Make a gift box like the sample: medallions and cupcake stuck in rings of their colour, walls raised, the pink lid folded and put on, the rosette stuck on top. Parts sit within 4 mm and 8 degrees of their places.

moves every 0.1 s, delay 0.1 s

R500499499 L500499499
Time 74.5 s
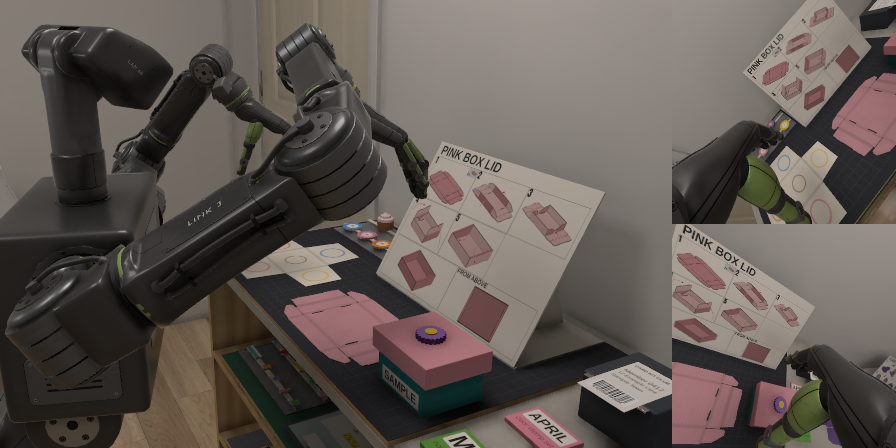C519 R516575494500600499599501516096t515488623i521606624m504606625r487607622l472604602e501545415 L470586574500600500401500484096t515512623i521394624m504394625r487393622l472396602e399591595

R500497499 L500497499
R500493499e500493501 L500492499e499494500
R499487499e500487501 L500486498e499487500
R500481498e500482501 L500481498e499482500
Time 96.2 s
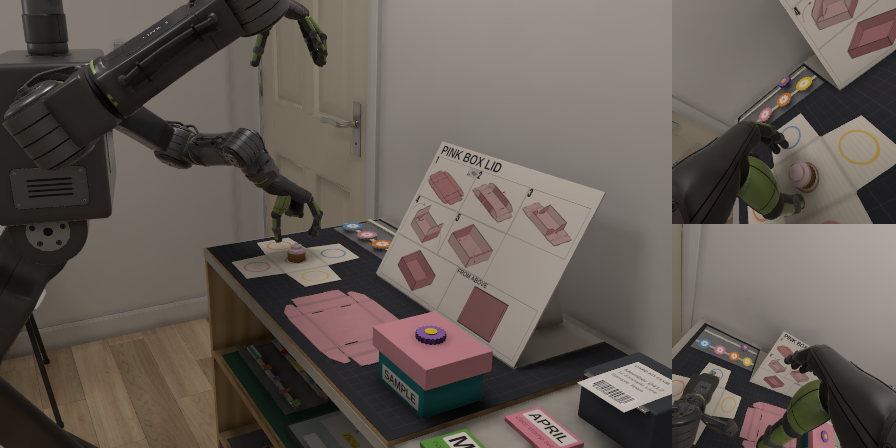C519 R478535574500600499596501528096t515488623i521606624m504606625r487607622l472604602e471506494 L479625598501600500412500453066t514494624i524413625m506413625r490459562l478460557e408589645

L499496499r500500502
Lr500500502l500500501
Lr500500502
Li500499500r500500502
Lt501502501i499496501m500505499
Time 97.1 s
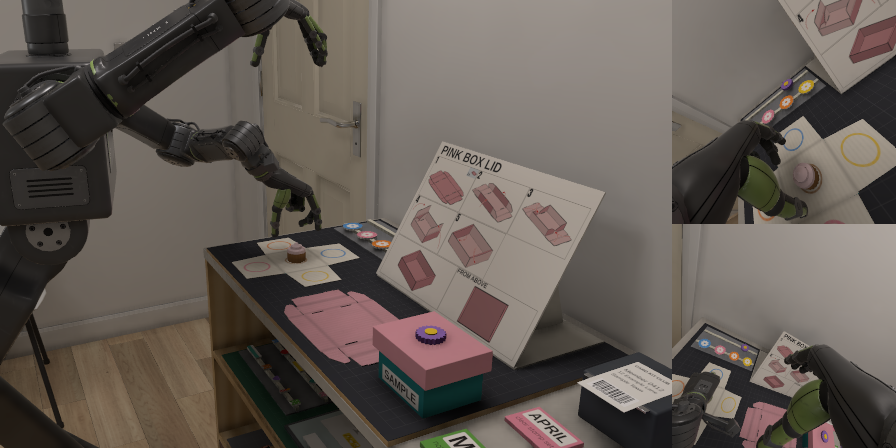C519 R478535574500600499596501528096t515488623i521606624m504606625r487607622l472604602e471506494 L479625598500600500412500453067t515506624i518398625m505450598r490459566l479461559e408589645

Lm501506481
Lm501502493
Li499500500m500500496
L500499500t500490501i499505501m500500496
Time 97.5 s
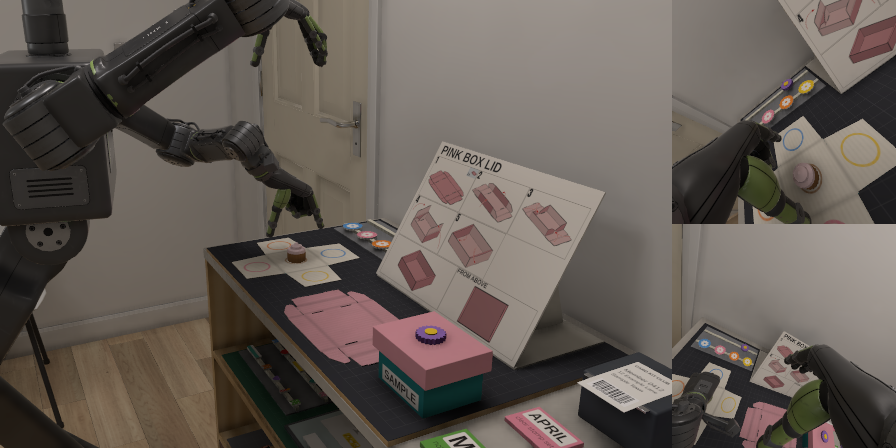C519 R478535574500600499596501528096t515488623i521606624m504606625r487607622l472604602e471506494 L479625598500600500412500453071t515512623i516395624m506457577r490460566l479461560e408589645

L504500505501501500500t500484500i499511501
L510501513501503500500t500485498i499512501
L518502525500505500500t500488493i500513495
L524504536500507500500t501488486i500513488
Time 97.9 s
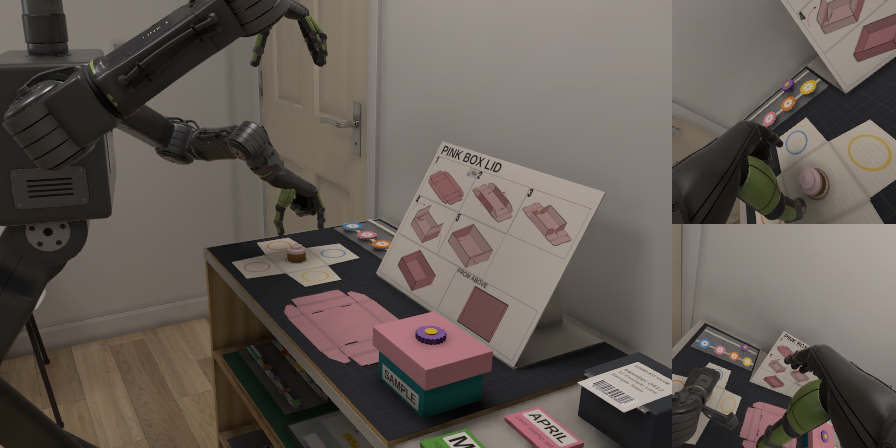C519 R478535574500600499596501528096t515488623i521606624m504606625r487607622l472604602e471506494 L484626604500600500410500457047t515494621i515409625m506456575r490460566l479461560e406587647

L529505542500508500500t501491489i501511488
L531505545500509499500t500497500i500504498m500500498r500500499l500500499
L532505546500510499500t500500498i500502495m500500499r500501500l501500500
L532506546500509499500t499500496i500500496l501500500
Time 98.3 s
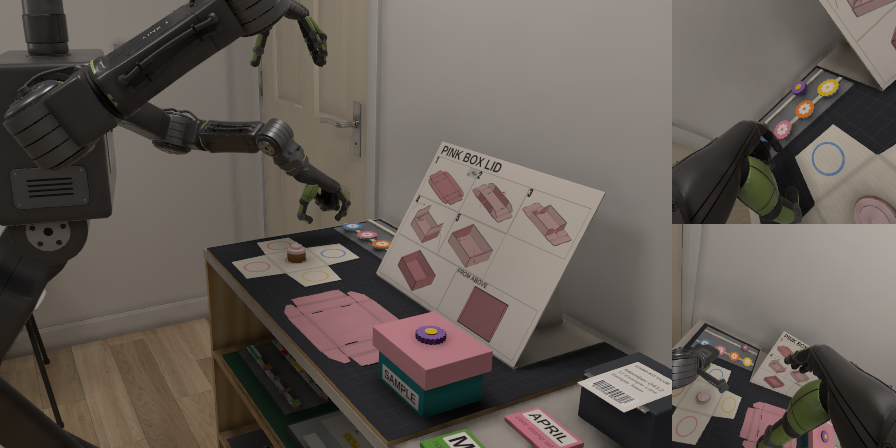C519 R478535574500600499596501528096t515488623i521606624m504606625r487607622l472604602e471506494 L497629624500600500405500470034t515487615i515419616m506456573r490460565l479461559e404582651

L531506543500509499500t500499494m500500501r500500501l500500501
L528508539500508499500i500500497e513493497
L521511529500506499500
L513514518501504499500
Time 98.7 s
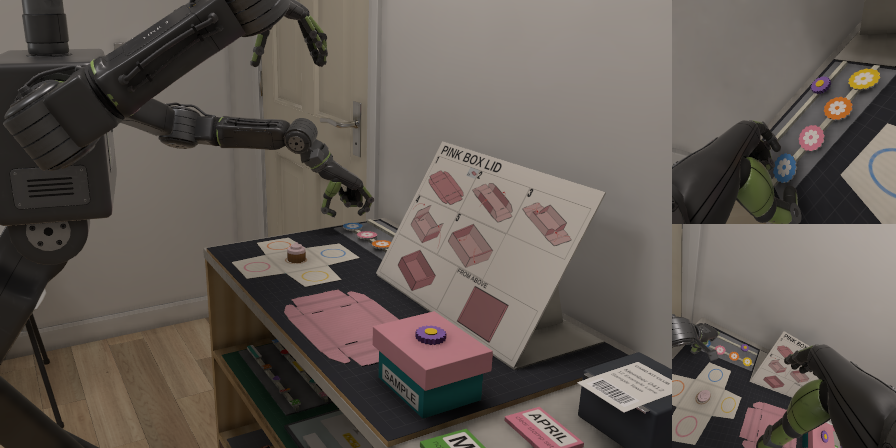C519 R478535574500600499596501528096t515488623i521606624m504606625r487607622l472604602e471506494 L509633642500600500402500481032t515486609i515420609m506456574r490460566l479461560e409580650

L505513507501503500500
L500509501
L499504499
L499501498
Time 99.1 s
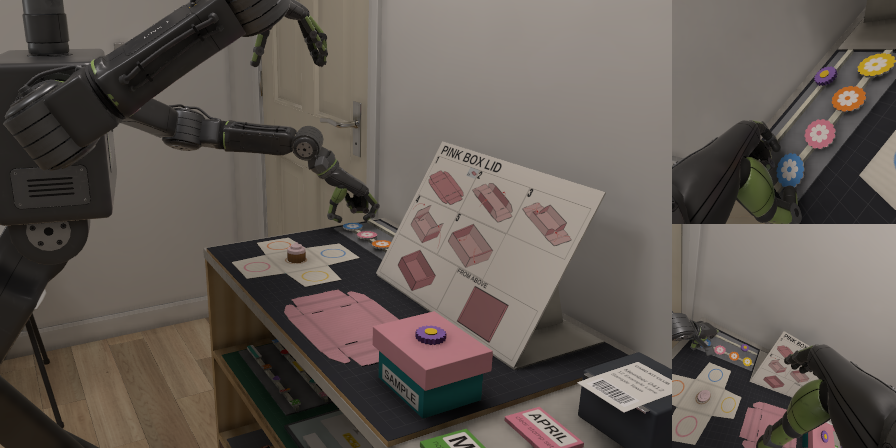C519 R478535574500600499596501528096t515488623i521606624m504606625r487607622l472604602e471506494 L510638644500600500401500484032t515486609i515421609m506456574r490460566l479461560e410581649

hold
hold
L500502499
L500505499
L499506500
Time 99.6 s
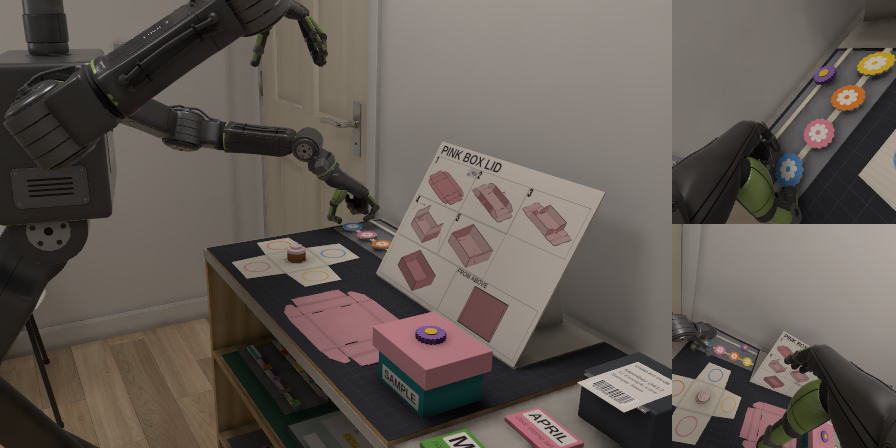C519 R478535574500600499596501528096t515488623i521606624m504606625r487607622l472604602e471506494 L510639644500600500401500483032t515486609i515421609m506456574r490460566l479461560e411582648

L499505500
hold
hold
hold
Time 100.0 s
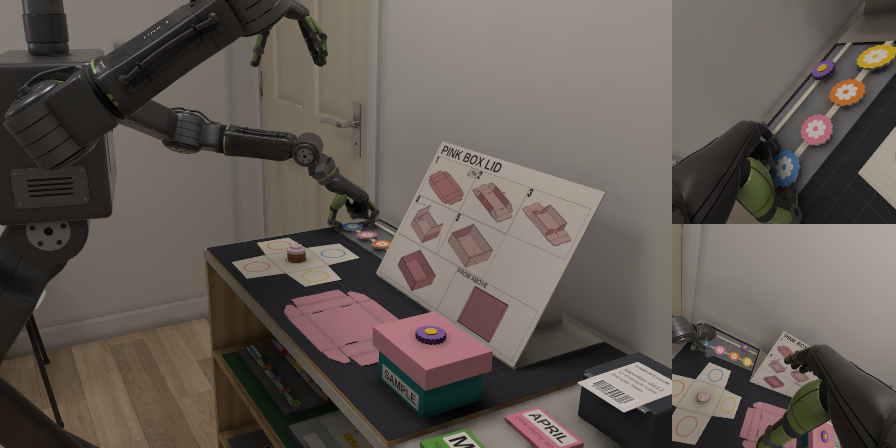C519 R478535574500600499596501528096t515488623i521606624m504606625r487607622l472604602e471506494 L510641644500600500401500483032t515486609i515421609m506456574r490460566l479461560e411582648

Lt502488498i502512499
Lt500498500i500502500r500500499l500500499
Lt500497499i500503499m500500497r500500497l500500497
Ll501500497
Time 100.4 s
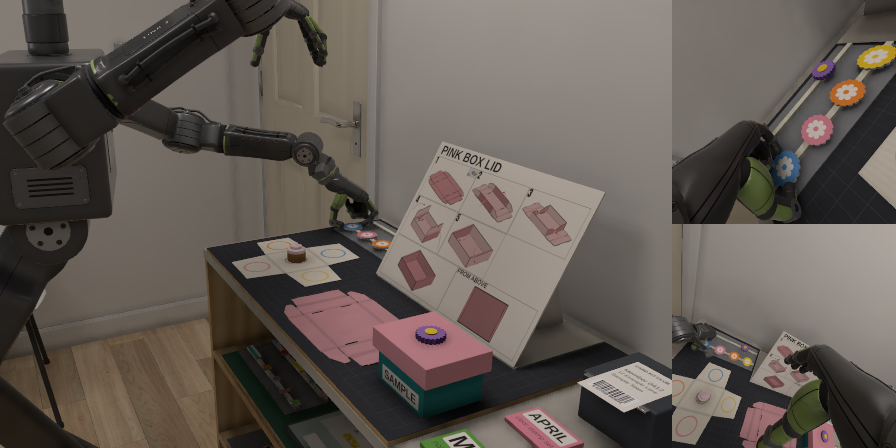C519 R478535574500600499596501528096t515488623i521606624m504606625r487607622l472604602e471506494 L510641644500600500401500483027t516482608i516424609m506456574r490460565l478461559e411582648

Lt501496498i501504498m500500497r500500497
Li501504498m500500497r500500497l501499498
Lt501495498m500500497l500500498
Lm500500497r500500497l500500498
Li501504499m500500497r500500497l500500498
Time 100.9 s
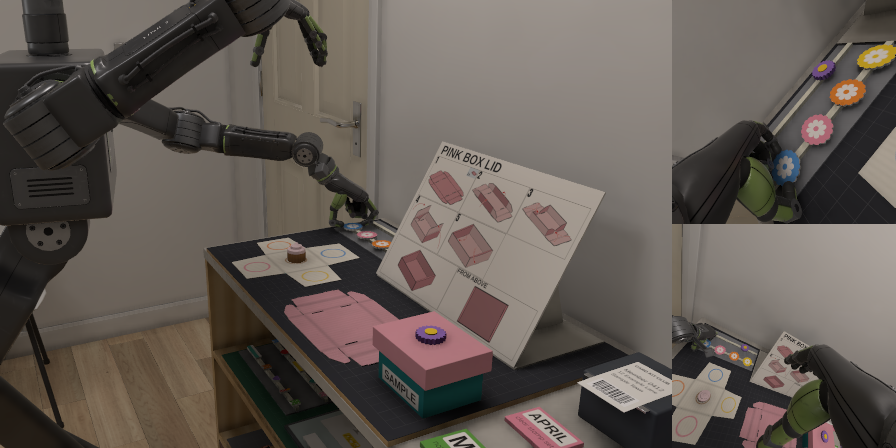C519 R478535574500600499596501528096t515488623i521606624m504606625r487607622l472604602e471506494 L510641644500600500401500483025t517481607i517425607m506456569r490460562l479460556e411582648

L499496498t500495499m500500497l501499498
L499491496i500505499m500500497r500499497l501499498
L496486489
L492484478m500499498l500499498
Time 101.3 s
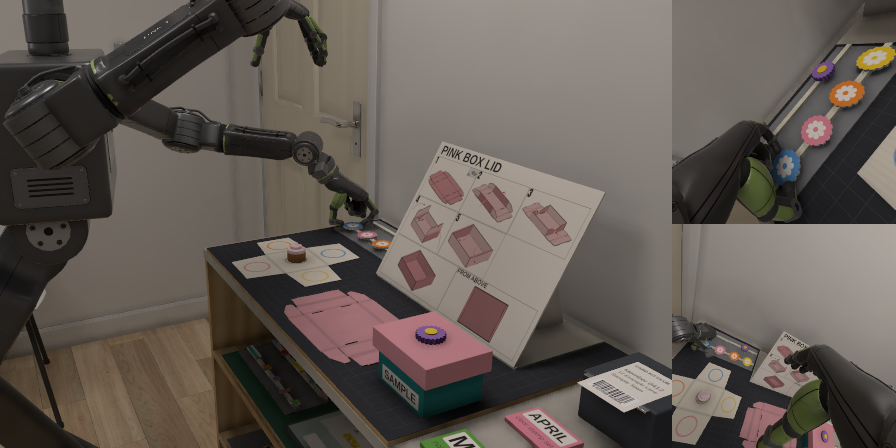C519 R478535574500600499596501528096t515488623i521606624m504606625r487607622l472604602e471506494 L510639643500600500401500483025t517481607i516425608m506456565r490460558l479460553e410582648

L487488464
L483494452m500499498r500499499
L481499446
L482502446e502509494
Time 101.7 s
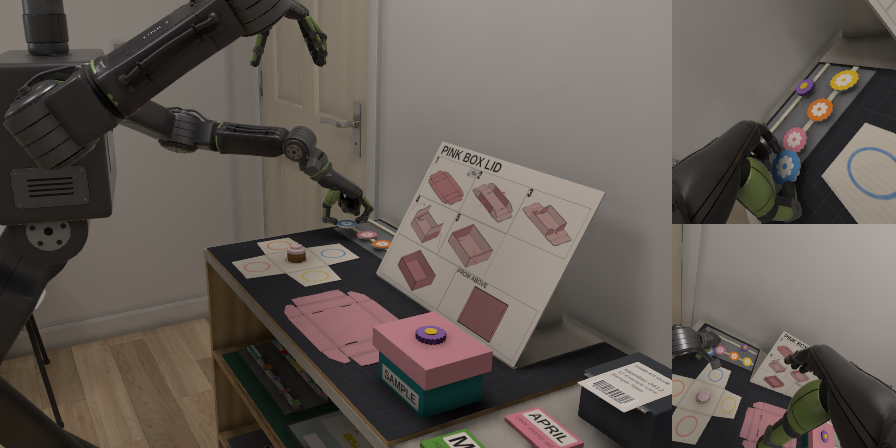C519 R478535574500600499596501528096t515488623i521606624m504606625r487607622l472604602e471506494 L504635627500600501401501483026t517481607i516425608m506455563r490459557l479459551e408584648

L484506454r499499499l500499499
L489510467
L493512480
L496512491
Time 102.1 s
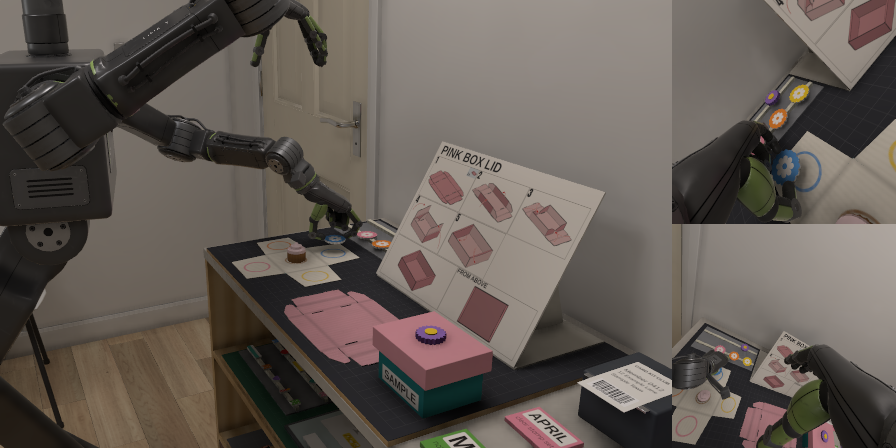C519 R478535574500600499596501528096t515488623i521606624m504606625r487607622l472604602e471506494 L499639609500600501401500483026t517481607i516425608m506455563r490458556l478458551e409589645

L499508497
hold
hold
hold
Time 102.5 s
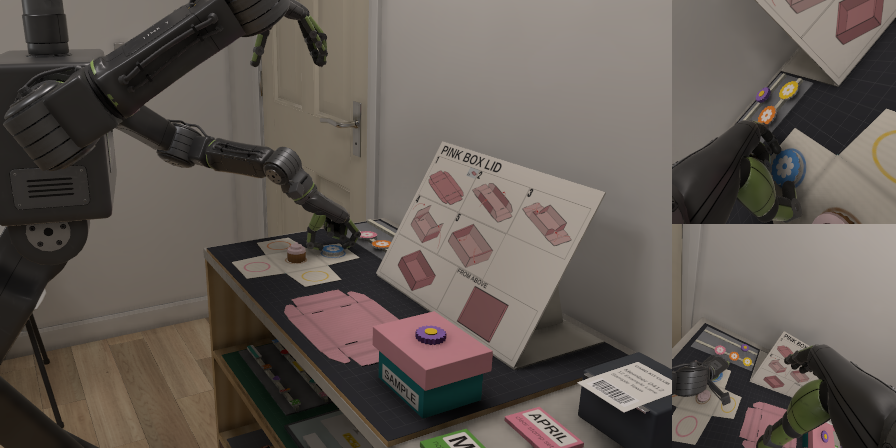C519 R478535574500600499596501528096t515488623i521606624m504606625r487607622l472604602e471506494 L499642608500600500401500483026t517481607i516425608m506455563r490458556l478458551e409590644

L500500500
L500502501
L500503500
L499503499
L499502499
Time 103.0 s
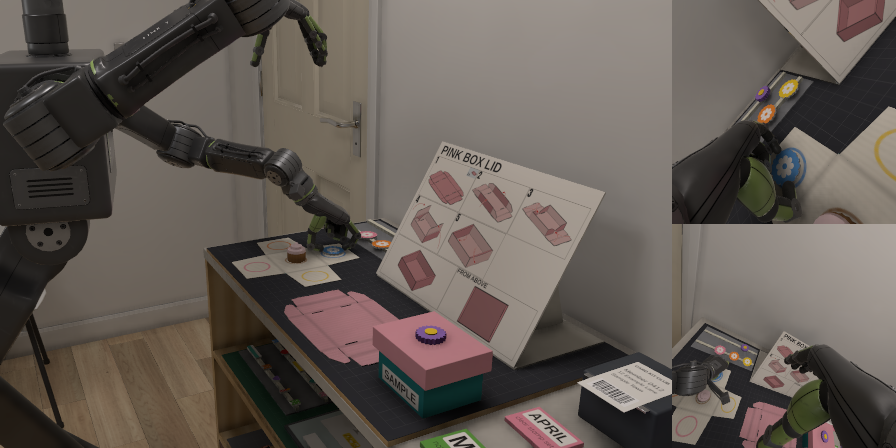C519 R478535574500600499596501528096t515488623i521606624m504606625r487607622l472604602e471506494 L499643609500600500401500483026t517481607i516425608m506455563r490458556l478458551e408590644

L499502499
hold
hold
hold
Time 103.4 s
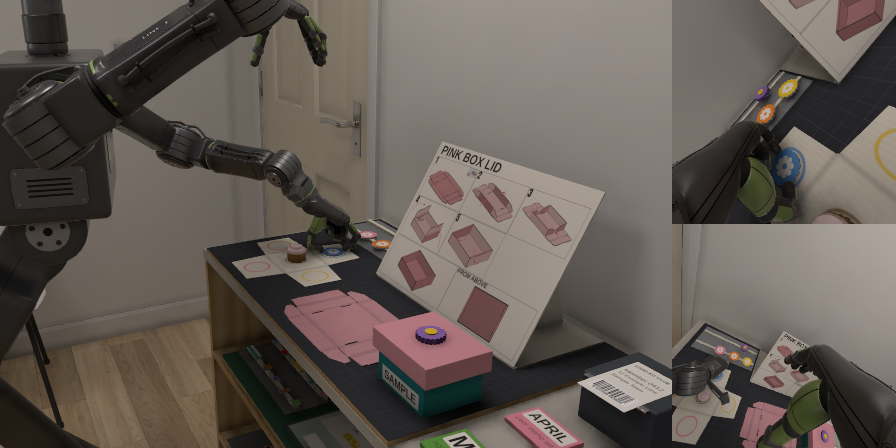C519 R478535574500600499596501528096t515488623i521606624m504606625r487607622l472604602e471506494 L499643609501600500401501483026t517481607i516425607m506455563r490458556l478458551e408590644

L499501499t499498500i500503500
L499500499t500499500i500500501
L499499499t499502500i500498500
L499498499t499504502i499496501
L500492501
L504485503m500501502r500501502l500501501
L513480512t500501500m500501506r500501504l500502504
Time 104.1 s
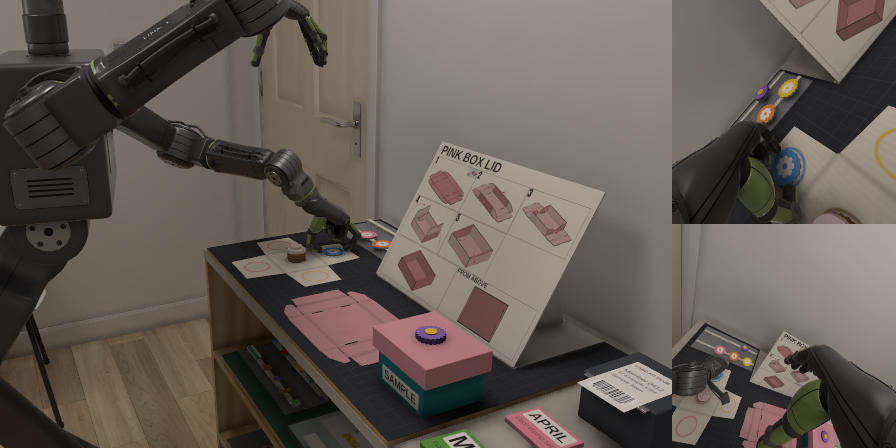C519 R478535574499600499596501528096t515488623i521606624m504606625r487607622l472604602e471506494 L499641609500600500401500483031t516485608i516422608m506455563r490458556l478458551e409589645

L522479522500500500500l501502506
L532481531i500499500m500500506r500501507l500501503
L537487535m500500506l500500502
L531497529l500500502
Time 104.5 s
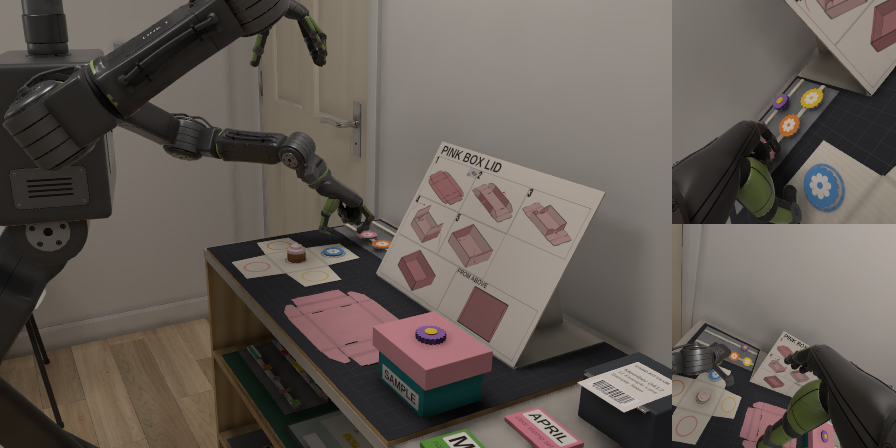C519 R478535574500600499596501528096t515488623i521606624m504606625r487607622l472604602e471506494 L510634620500600500401500483031t516485608i516421608m506456570r490460562l478460556e416584644

L521505520m500500503r500500502
L510509510r500500502
L503508502m500500501l500500502
L499505499
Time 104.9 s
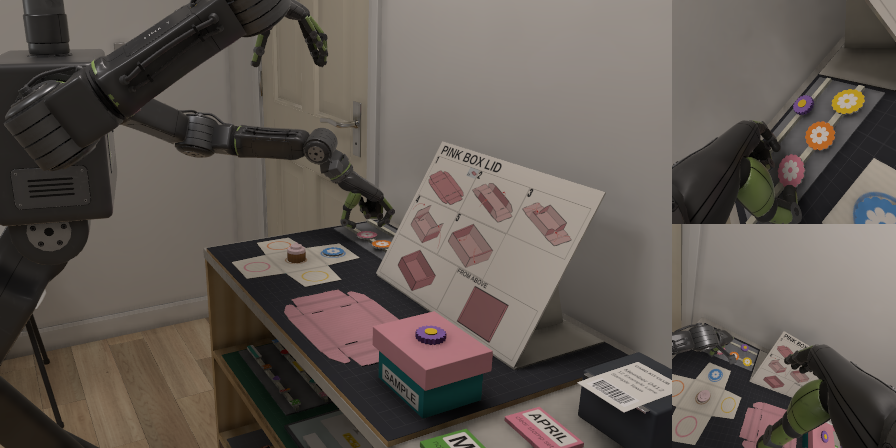C519 R478535574500600499596501528096t515488623i521606624m504606625r487607622l472604602e471506494 L518637628500600500401500483031t516485608i516421608m506456574r490460566l478460558e419584641

hold
Ll501501501
L499499499
hold
L499502499
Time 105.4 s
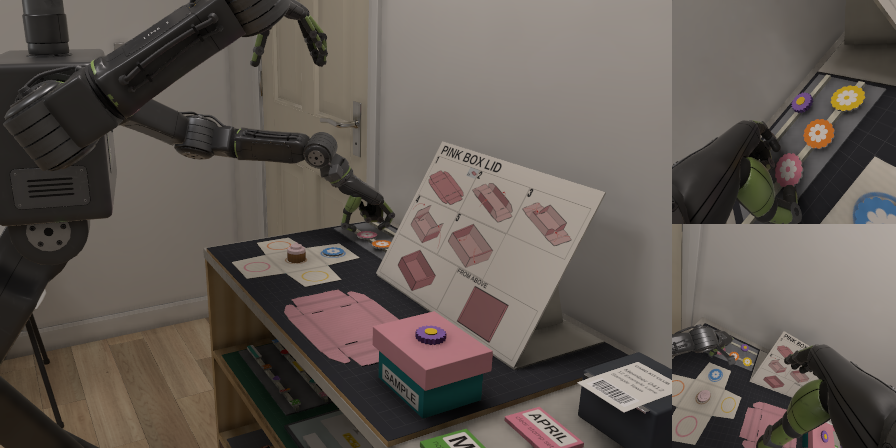C519 R478535574500600499596501528096t515488623i521606624m504606625r487607622l472604602e471506494 L518638628500600500401500483031t516485608i516421608m506456574r490460566l479461560e419584641

L500505500
L500506500e502499499
L500505500
L499502500
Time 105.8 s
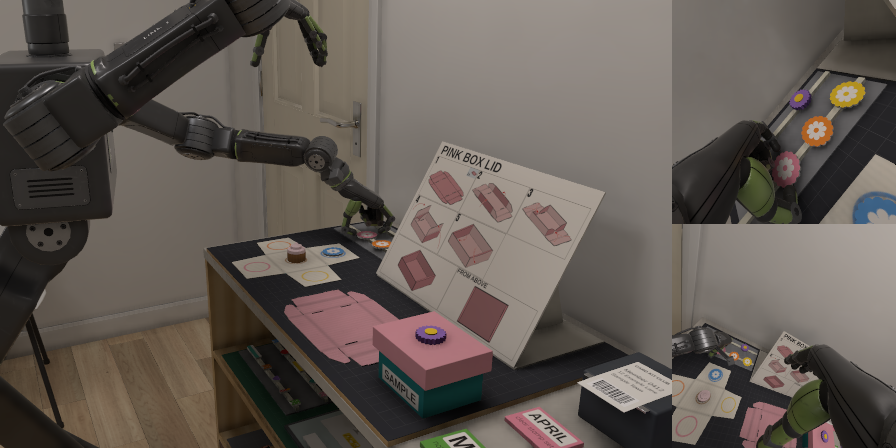C519 R478535574500600499596501528096t515488623i521606624m504606625r487607622l472604602e471506494 L518640629500600500401500483031t516485608i516421608m506456574r490460566l479461560e420584641

L499500498
hold
hold
Lt501496498i501506499
Lt501494500i500501500
